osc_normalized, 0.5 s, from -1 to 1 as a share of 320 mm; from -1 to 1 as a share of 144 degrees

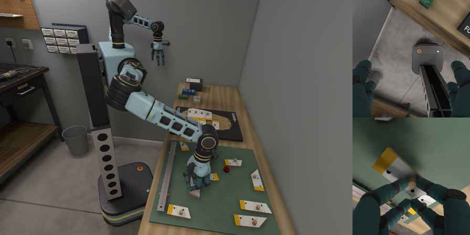R 180 -660 79, -13 -3 -99, 23 -97 0, 9, tips 19 -11 131, 19 14 131, -19 5 132, -19 -7 132. L 342 227 293, 0 0 -100, 0 -100 0, 112, tips 19 66 131, 19 -66 131, -19 -66 131, -19 66 131. Base. Camera -98 -1049 678, 36 76 -54, 91 -40 5

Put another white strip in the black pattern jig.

[0.134, 0.180, 0.062, 0.001, 0.000, -0.138, 1.00, 0.000, 0.000, 0.000, 0.000, 0.000, 0.000, 0.000, 0.000, 0.000, 0.000, 0.000, 0.000, 0.000, 0.000, 0.000, 0.000, 0.000, 0.000, -1.00, 0.000, 0.000, 0.000, 0.000, 0.000, 0.000, 0.000, 0.000, 0.000, 0.000, 0.000, 0.000, 0.000, 0.000, 0.000]
